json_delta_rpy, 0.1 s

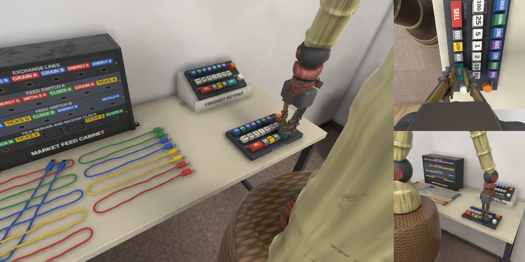R 445 -222 55, 0 0 -100, 97 23 0, 21. Base. Camera -57 274 570, 72 -24 -65, -29 -96 3

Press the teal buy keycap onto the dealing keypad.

{"arm": {"position": {"x": 1.1, "y": -0.5, "z": 3.0}, "rotation": {"roll": 0.0, "pitch": 0.1, "yaw": -0.1}, "grip": 0.24}}
